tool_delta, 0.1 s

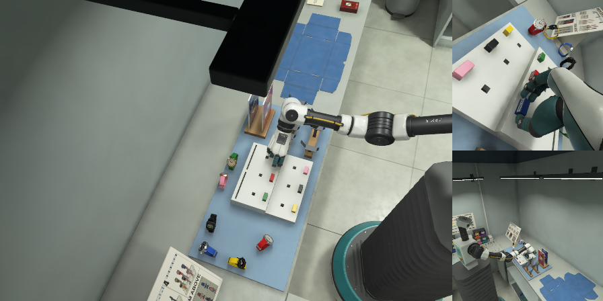R 120 1323 707, -14 99 -2, -31 -6 -95, 31, tips 16 25 124, 25 70 125, 5 71 126, -10 43 56, -22 42 51. Base. Camera 1397, -6 87 49, 100 7 0

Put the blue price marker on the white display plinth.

R500500501500500500510t500494501i499504500m501503500r500498505l500498505 B500500500
